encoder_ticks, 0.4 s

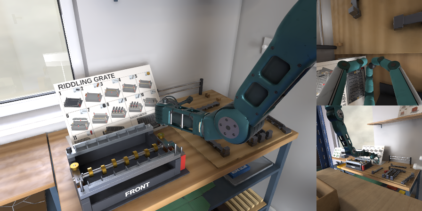R joints -32 15 64 -79 -50 -89, 577 132 62, 54 -19 -82, -77 27 -57, 14, tips 0 -15 152, 13 8 153, -13 8 153. Torso joints 780. Base. Camera -205 324 562, 87 -15 -46, -18 -98 -1
1688,2219,2781,1149,1480,1036,14,0,-15,152,13,8,153,-13,8,153,780,0,0,2048

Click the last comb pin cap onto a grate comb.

1688,2240,2692,1093,1491,1125,0,0,-15,152,-10,-5,138,9,-5,139,780,0,0,2048
